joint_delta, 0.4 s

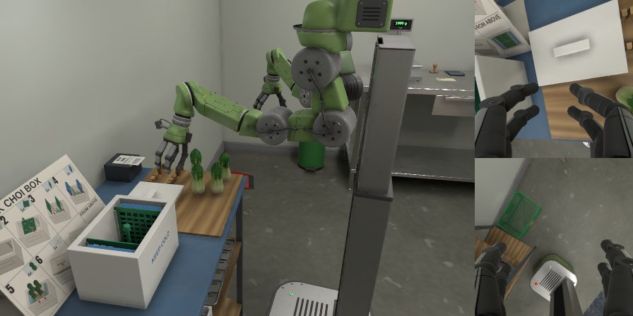R joints 46 -32 89 58 131 133 -135, 361 -486 187, 10 -11 -99, -77 -64 -1, 126, tips 18 -74 147, 18 74 147, -18 74 147, -18 -74 147. L joints -8 -23 91 39 22 -119 127, 540 212 190, 22 28 -93, -9 -95 -31, 42, tips 18 29 147, 18 -29 147, -18 -29 146, -18 29 146. Torso joints 814. Base. Camera -26 1199 759, 28 -86 -44, -95 -31 -1

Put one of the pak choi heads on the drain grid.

R501500500500501500499500i500500500m500500500 L354590488370518412654500t500500500i500500500m500500500r500499500 B500500500
